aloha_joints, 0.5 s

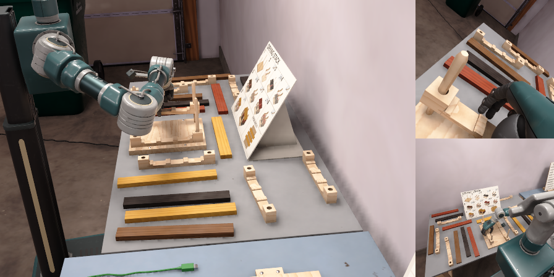R joints 64 47 -77 124 81 -58 -10, 376 6 79, -5 1 -100, 12 99 1, 39, tips 15 20 124, 23 73 125, 6 74 125, -10 41 67, -22 39 60. Torso joints 660. Base. Camera 243 -1647 796, 16 88 -46, 98 -20 -5
[1.109, 0.827, -1.344, 2.171, 1.405, -1.008, -0.175, 0.40, 0.015, 0.020, 0.124, 0.023, 0.073, 0.125, 0.006, 0.074, 0.125, -0.010, 0.041, 0.067, -0.022, 0.039, 0.060, 0.660, 0.000, 0.000, 0.000]

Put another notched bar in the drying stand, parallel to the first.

[1.111, 0.826, -1.342, 2.170, 1.408, -1.010, -0.175, 0.22, 0.015, 0.028, 0.124, 0.023, 0.066, 0.125, 0.006, 0.067, 0.125, -0.010, 0.041, 0.066, -0.022, 0.039, 0.060, 0.660, 0.000, 0.000, 0.000]
